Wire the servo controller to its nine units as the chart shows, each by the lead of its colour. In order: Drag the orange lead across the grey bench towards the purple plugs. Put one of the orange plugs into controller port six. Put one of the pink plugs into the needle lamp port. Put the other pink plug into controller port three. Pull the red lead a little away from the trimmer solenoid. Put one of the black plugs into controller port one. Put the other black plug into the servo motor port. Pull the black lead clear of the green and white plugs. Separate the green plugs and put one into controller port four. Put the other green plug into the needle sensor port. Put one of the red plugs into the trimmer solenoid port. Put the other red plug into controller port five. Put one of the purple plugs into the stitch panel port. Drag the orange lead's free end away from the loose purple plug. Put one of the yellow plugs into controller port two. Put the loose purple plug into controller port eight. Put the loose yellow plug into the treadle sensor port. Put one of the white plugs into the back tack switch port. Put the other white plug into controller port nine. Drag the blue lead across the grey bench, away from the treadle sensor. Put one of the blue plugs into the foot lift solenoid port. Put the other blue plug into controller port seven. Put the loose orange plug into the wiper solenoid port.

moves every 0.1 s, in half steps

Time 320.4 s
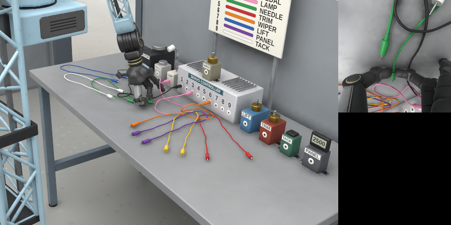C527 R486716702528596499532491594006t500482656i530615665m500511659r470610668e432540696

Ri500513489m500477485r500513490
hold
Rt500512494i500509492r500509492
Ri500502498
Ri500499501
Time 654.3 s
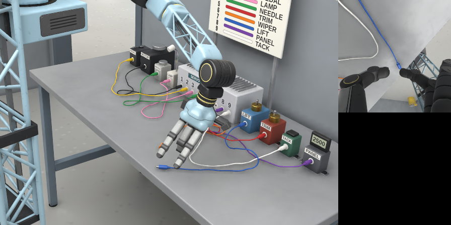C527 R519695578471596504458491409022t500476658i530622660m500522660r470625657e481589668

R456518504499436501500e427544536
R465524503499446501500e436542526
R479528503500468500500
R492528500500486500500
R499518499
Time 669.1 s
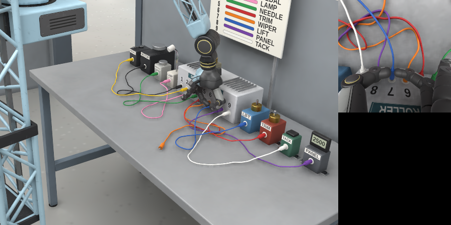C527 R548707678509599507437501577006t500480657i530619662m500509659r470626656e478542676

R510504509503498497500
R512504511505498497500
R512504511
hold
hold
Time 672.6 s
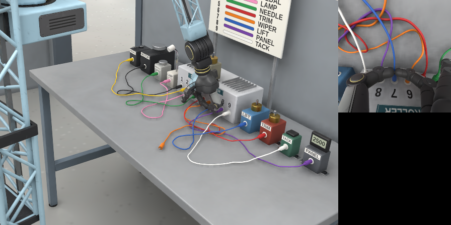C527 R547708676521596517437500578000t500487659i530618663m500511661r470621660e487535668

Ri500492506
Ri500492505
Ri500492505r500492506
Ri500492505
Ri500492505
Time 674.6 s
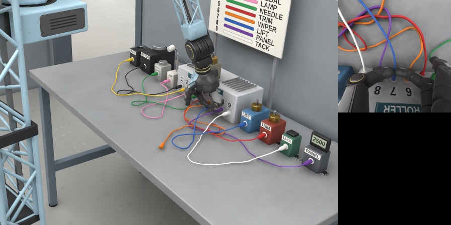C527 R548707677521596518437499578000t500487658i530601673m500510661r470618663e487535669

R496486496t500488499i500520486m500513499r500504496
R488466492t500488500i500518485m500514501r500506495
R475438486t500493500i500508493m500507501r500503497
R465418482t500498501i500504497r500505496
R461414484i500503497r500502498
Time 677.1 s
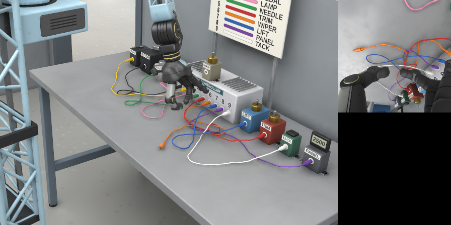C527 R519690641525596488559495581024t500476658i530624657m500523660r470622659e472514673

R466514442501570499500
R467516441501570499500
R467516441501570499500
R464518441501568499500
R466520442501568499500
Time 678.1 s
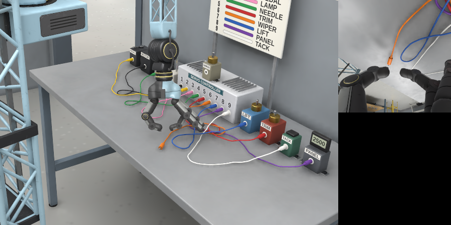C527 R505701616507596472599491493024t500476658i530624657m500523660r470622659e488523664

hold
hold
hold
R499512499
R496526496501496501500
R493538493501494501500
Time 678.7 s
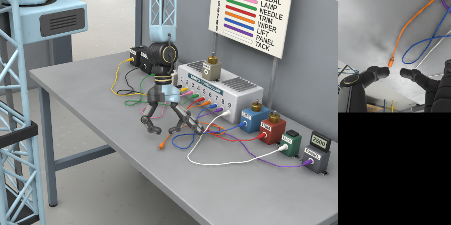C527 R504705616507596472599491495024t500476658i530624657m500523660r470622659e489527664

R494544492500494500500
R494548495500496500500
R497544497
R499532499
R499520499
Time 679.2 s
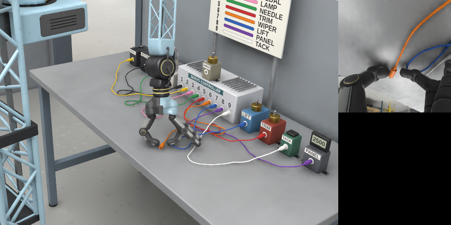C527 R503716615507596473600492498023t500476657i530624657m500523660r470622659e491538665

R501510501
hold
Rt500498502
hold
Rt500499502m500499500r500502498
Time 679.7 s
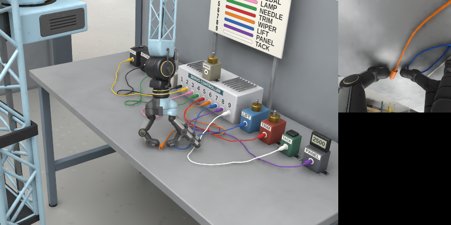C527 R502716615507596473600493498023t500477656i530624657m500523660r470622659e492538664

R503504503t500502502m500496500
R502502504t500503502
R502504504m500496501r500503497
R503508503t500503501m500496500
Rm500495500
R504508501m500495500
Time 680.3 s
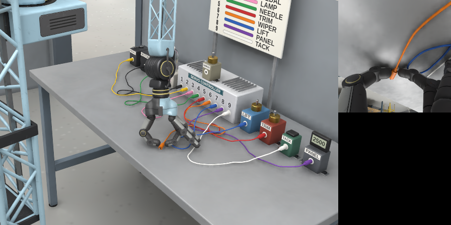C527 R503716615507596473600492498013t500481656i530624657m500517660r470621660e492538665

Rt500501502m500495500
Rt500499501m500496498r500503497
Rt500506498i500494505m500487493r500500499
R501506501t500512495i500493506m500479487r500497503
Rt500513494i500493506m500477485r500494505
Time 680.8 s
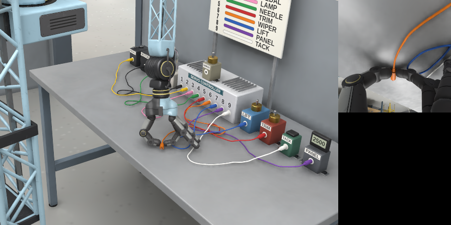C527 R503716615507596473600492498007t500482655i530622659m500512658r470618663e492538665

Rt500514494i500492506m500478487r500494505
Ri500492506r500493505
Rm500478486r500494504
Rt500515493i500499501m500477485r500499500
Ri500506494r500510493
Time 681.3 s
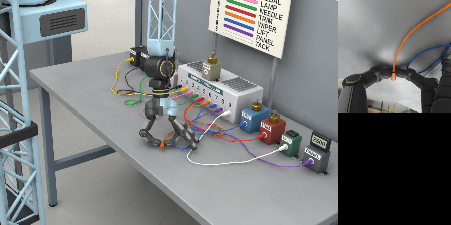C527 R503716615508596473600491498006t500482656i530620661m500511659r470610669e491538665

Rr500512491
R501506499500500500500t500512494r500513490
Ri500502498r500509492
Ri500500501
Rr500504496
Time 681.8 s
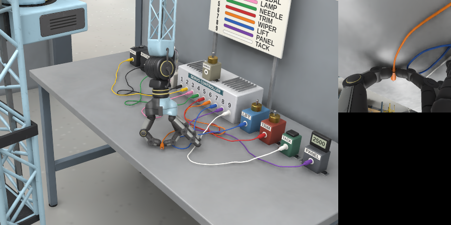C527 R503716615507596474600492498006t500483656i530626655m500512659r470624658e492538665

hold
hold
hold
R501488499
R501464499
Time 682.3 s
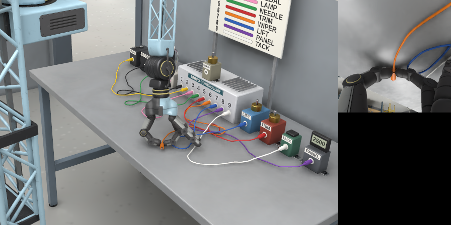C527 R503715615507596474600492498006t500482656i530625657m500511659r470625657e491537665

R498428496500496500500
R494398489500490500500
R492382479500484497500
R489380474500476497500i500502498r500503497e457388494
R489382482500462497500t500512494e445394499
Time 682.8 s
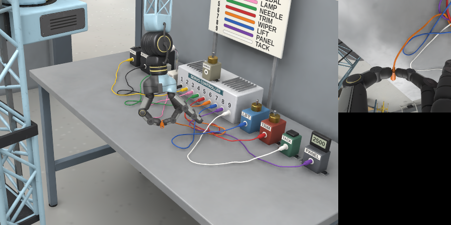C527 R501690612512596475599490509006t500482657i530625657m500511659r470625657e485513662

R494390500501450496500t500511494e432400504
R501408528503442497500i500502498e426418511
R507426552503436497500t500511495e424434515
R514442569504432496500
R517454577504432496500
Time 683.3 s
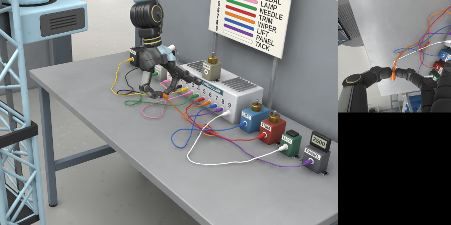C527 R502668620525596489580486558006t500482657i530626656m500511659r470626656e468492664

R520462582505432497500
R520468585505432497500
R520474585507434498500
R522480587506434500500
R524486586507434501500
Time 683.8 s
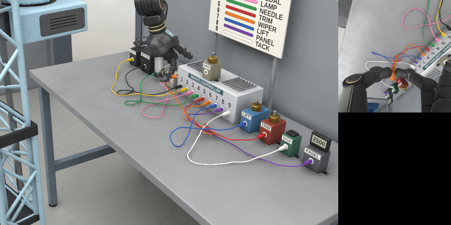C527 R507660643527596510532481593005t500482657i530626656m500510659r470626656e461484662

R526494585507432501500
R527506584507432504500e544504472
R527518584507432504500e555516472
R531534582507434504500e569532474
R535546580506438505500e574548478
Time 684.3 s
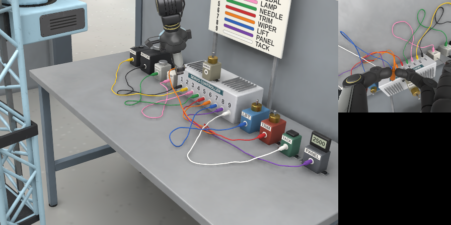C527 R514663666513595528472476593005t500482657i530626656m500510659r470626656e472486656

R544552580506442505500e569560489
R551554578504448504500e550572510
R556544572503464503500e532570521
R560534562503482503500e521562522
R551520545501494501500e514544515
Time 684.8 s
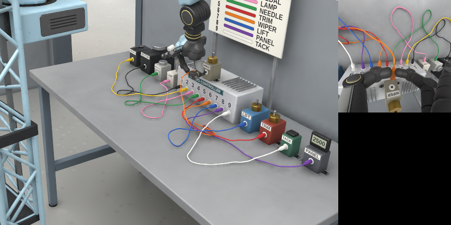C527 R527675685497595533440473575006t500482657i530626656m500511659r470626656e483503659

R535512526e508528510
R519504512e503512503
Re503506500
hold
R500500500501500499500
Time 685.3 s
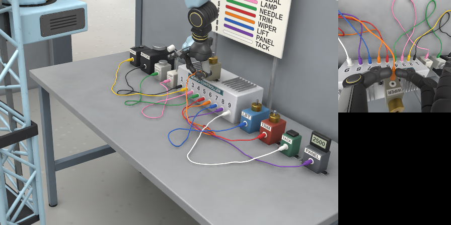C527 R532676689497594533439472575006t500482657i530626656m500510659r470626656e484506660

hold
hold
R506502508497498497500
R511504515494498497500
R512504516494498497500
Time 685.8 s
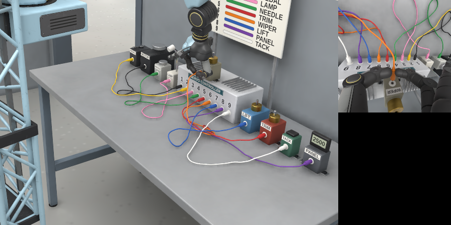C527 R533677690498595531438474574006t500482657i530626656m500510659r470626656e483508662

R512502511
R510500507
R507500504
hold
hold
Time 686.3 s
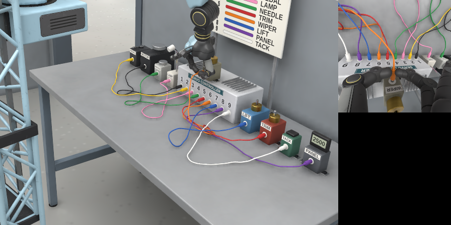C527 R535677692499595530438476574006t500482657i530626656m500510659r470626656e482509663

hold
hold
hold
R501502501
R503504503
R504506504
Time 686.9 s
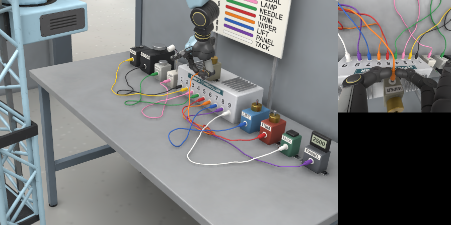C527 R535678692499595530438476574006t500482657i530626656m500510659r470626656e482510664

R504504504
R504500504
R506496505
R506496505
R506496505
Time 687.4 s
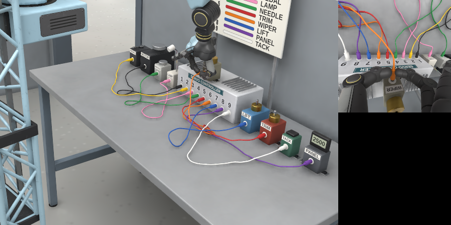C527 R536678693498595530438476574006t500482657i530626656m500511660r470626656e482511664

R507494507500498500500
R510494509500496500500
R512496511501494499500
R513496512
hold
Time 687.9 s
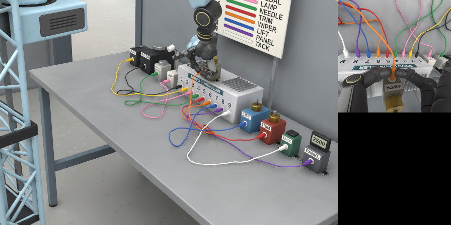C527 R537678694497595530436476572006t500481658i530626656m500510659r470626656e482512664

hold
hold
hold
hold
hold
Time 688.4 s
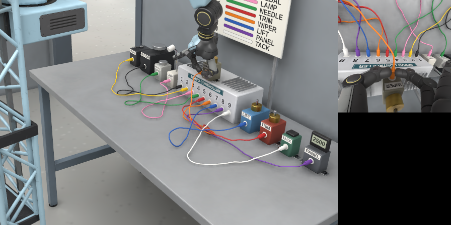C527 R538678695498595530436476573006t500481658i530626656m500510659r470626656e482512665

R506500505
hold
R507500507
hold
R507498507
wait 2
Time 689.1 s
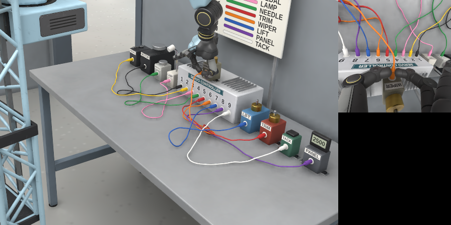C527 R538678695498595530436476573006t500481658i530626656m500510659r470626656e482512665

R504498504t500506497i500501499m500488493r500501499
R501498501t500501500i500501500m500499500r500501500
R500500500t500499500m500501500
R499498499
R493486496t500499500m500501500r500501499
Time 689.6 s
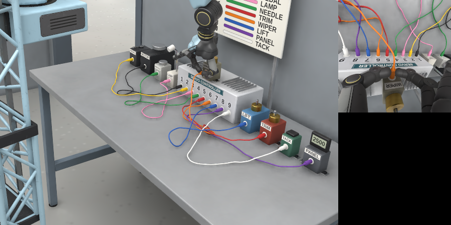C527 R538677695498595530435476572008t500480659i530626656m500511660r470624657e482511664

R485470489t500498500m500501500
R466450475498504493500t500495500m500505500
R448444462496506486500t500492499i500499501m500511500r500501499
R446454462496508483500t500490500m500514500e482418463
R454472467495506485500t500490499m500514500e488440468
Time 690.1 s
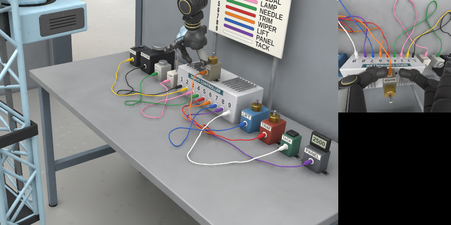C527 R528666688509595529437483576027t500472658i530625656m500522660r470624658e477495659

R460482470495506488500t500489501m500513500r500501499e465464500
R457484472495506488500t500490504m500511502e432478536
R455482473495506485500t500494503e418486550
R454480470496506483500t500498501r500502498e408488552
R457482467496506483500t500500499e406492547
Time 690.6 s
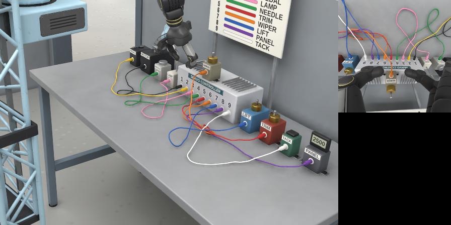C527 R518661680522594525439494579049t500462660i530625657m500535662r470623659e461489666

R463484472495504485500m500501500e416498543
R471488482495504488500e428504538
R485494489498502493500
R494498495
hold
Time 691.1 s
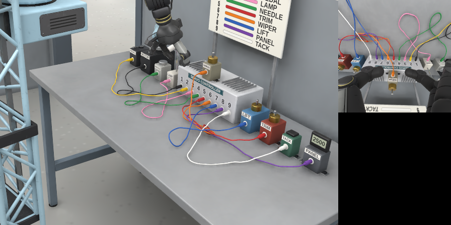C527 R513659676530593523441499580050t500462660i530625657m500535662r470623659e447489673

R500500500499500499500
hold
hold
hold
hold
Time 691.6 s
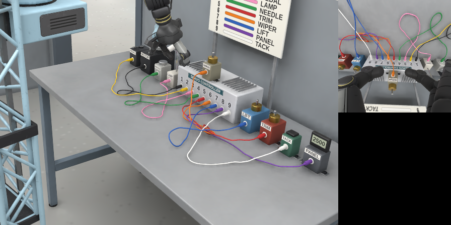C527 R513659676530593522441500580050t500462660i530625657m500535662r470623659e446489674

hold
hold
hold
hold
hold
